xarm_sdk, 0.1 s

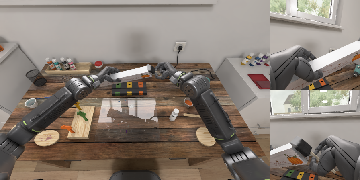R 552 -94 1038, 32 71 -63, 93 -10 36, 0, tips 15 29 90, 16 45 91, 5 38 52, -8 36 47, -18 35 43. L 554 82 1008, 22 -79 -58, -94 -1 -35, 16, tips 12 -21 105, 17 -57 106, 4 -42 103, -10 -45 102, -24 -48 92. Base. Head 0 52. Camera 129 1 1439, 62 0 -79, 0 -100 0
right.set_servo_cartesian([551.9, -94.2, 1038.0, 150.1, -43.5, 105.6])
right.set_gripper_position(1)
right.move_thumb(15.0, 28.9, 90.0)
right.move_index(16.1, 45.5, 91.4)
right.move_middle(5.4, 37.7, 52.4)
right.move_ring(-8.1, 35.8, 47.0)
right.move_little(-18.5, 35.2, 42.8)
left.set_servo_cartesian([553.6, 81.9, 1007.7, -149.1, -47.7, -113.5])
left.set_gripper_position(172)
left.move_thumb(12.5, -20.6, 104.7)
left.move_index(17.3, -57.3, 105.5)
left.move_middle(3.7, -41.9, 103.4)
left.move_ring(-10.2, -44.8, 102.3)
left.move_little(-24.1, -48.2, 91.7)
base.move(0.0, 0.0, 0.0)
head.move(0.1, 51.6)

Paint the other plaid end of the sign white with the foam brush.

right.set_servo_cartesian([564.0, -108.1, 1008.3, 150.1, -43.6, 105.6])
right.set_gripper_position(0)
right.move_thumb(15.2, 33.6, 88.3)
right.move_index(16.9, 41.1, 89.4)
right.move_ring(-8.2, 35.6, 46.9)
right.move_little(-18.2, 35.2, 42.8)
left.set_servo_cartesian([553.3, 81.8, 1008.2, -149.1, -47.7, -113.5])
left.set_gripper_position(15)
left.move_thumb(14.2, -34.7, 101.5)
left.move_index(17.3, -46.9, 102.8)
left.move_middle(3.7, -42.3, 103.1)
left.move_ring(-10.2, -44.7, 102.3)
left.move_little(-24.1, -48.0, 91.6)
base.move(-0.1, 0.2, 0.0)
